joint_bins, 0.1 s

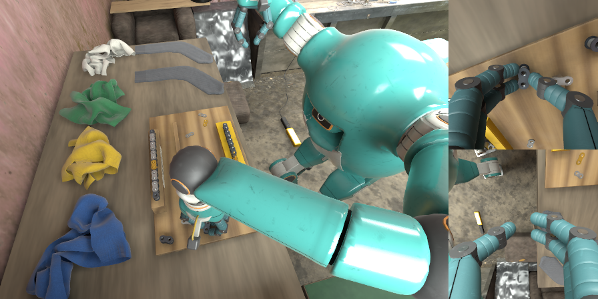R joints 154 94 -65 130 141 -110 91, 289 -232 229, 0 0 -100, 99 -17 0, 18, tips 0 -18 145, 12 17 146, -12 17 147. L joints 138 61 -99 90 -69 82 21, 566 151 31, -2 1 -100, 84 -54 -3, 9, tips 0 14 145, 12 -12 146, -12 -12 147. Torso joints 293. Base. Camera 601 334 550, -23 -57 -79, -93 38 1

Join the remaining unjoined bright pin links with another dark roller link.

128 128 128 128 128 128 128 36 128 128 128 128 128 128 128 128 128 128 128 128 128 128 128 128 0 128 128 128 128 128 128 128 128 128 128 128 128 128
